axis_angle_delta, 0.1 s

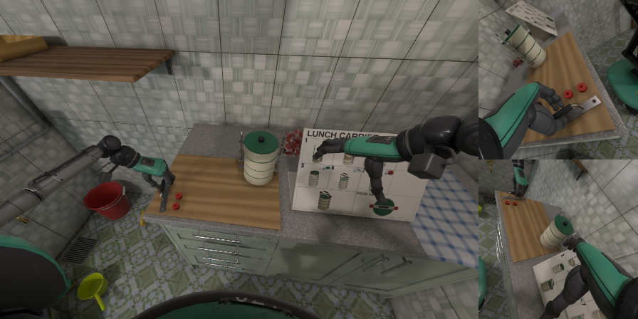R 376 -198 1182, 0 0 -100, 73 68 0, 96, tips 15 -33 109, 21 126 110, 3 127 111, -13 127 108, -30 122 87. L 434 357 966, 0 -1 -100, -27 96 -1, 20, tips 15 -29 124, 23 -64 125, 6 -64 125, -10 -40 66, -21 -39 59. Base. Head 8 45. Camera 81 12 1506, 70 10 -71, 14 -99 0

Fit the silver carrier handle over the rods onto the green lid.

right thumb: 0.0 0.1 0.1; index: 0.0 0.1 -0.1; middle: 0.0 0.0 0.0; little: 0.0 0.0 0.0
left gripper: 1.2; thumb: 0.0 -0.4 0.0; index: 0.0 0.4 0.0; middle: 0.0 0.5 0.0; ring: 0.0 0.0 0.0; little: 0.0 0.0 0.0
base: 0.0 0.0 0.0
